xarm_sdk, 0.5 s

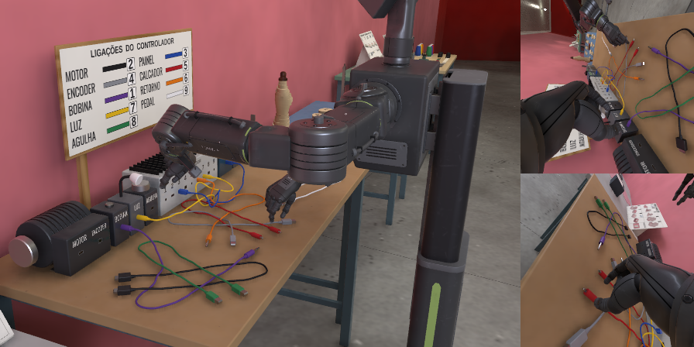R 321 38 49, 25 -9 -96, 38 92 2, 18, tips 12 18 105, 13 60 105, 6 37 62, -9 34 55, -18 33 49. L 450 368 239, 57 -4 -82, 8 100 0, 17, tips 13 -18 104, 13 -60 105, 6 -36 62, -8 -34 56, -18 -33 50. Base. Camera -156 1332 652, 36 -87 -33, -92 -39 2
right.set_servo_cartesian([321.1, 37.9, 49.4, 179.1, 15.4, 157.3])
right.set_gripper_position(185)
right.move_thumb(12.4, 18.4, 104.5)
right.move_index(12.9, 60.1, 105.2)
right.move_middle(5.6, 37.0, 62.0)
right.move_ring(-8.7, 34.2, 55.3)
right.move_little(-18.4, 33.3, 49.3)
left.set_servo_cartesian([450.1, 367.9, 238.6, 179.8, 34.9, 175.2])
left.set_gripper_position(183)
left.move_thumb(12.6, -18.4, 104.2)
left.move_index(12.7, -60.4, 105.2)
left.move_middle(5.5, -36.4, 62.2)
left.move_ring(-8.4, -33.9, 55.6)
left.move_little(-17.7, -32.8, 50.2)
base.move(0.0, 0.0, 0.0)

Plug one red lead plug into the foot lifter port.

right.set_servo_cartesian([327.9, 33.6, 10.9, 179.1, 15.1, 161.6])
right.move_thumb(12.5, 18.3, 104.6)
right.move_index(12.8, 59.8, 105.2)
right.move_middle(5.5, 36.8, 61.6)
right.move_little(-18.0, 33.3, 49.0)
left.set_servo_cartesian([449.9, 367.7, 238.6, 179.8, 34.8, 175.2])
left.set_gripper_position(182)
left.move_thumb(12.5, -18.0, 104.2)
left.move_index(12.7, -60.9, 105.2)
left.move_middle(5.5, -36.4, 62.4)
left.move_ring(-8.4, -33.9, 55.2)
left.move_little(-18.1, -33.4, 49.7)
base.move(0.0, -0.1, 0.0)
